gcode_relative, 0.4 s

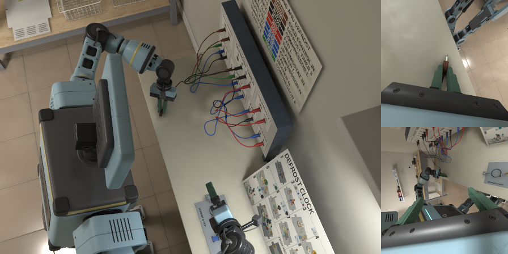R 406 -232 388, 2 84 -55, 23 -54 -81, 110. L 344 318 15, -26 -41 -87, -84 54 0, 11. Base. Camera 257 -527 1623, 10 41 -91, 96 -29 -2

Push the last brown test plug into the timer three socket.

T2 G91 G1 X-0.2 Y1.0 Z12.0 A0.0 B0.0 C0.5 S0.0
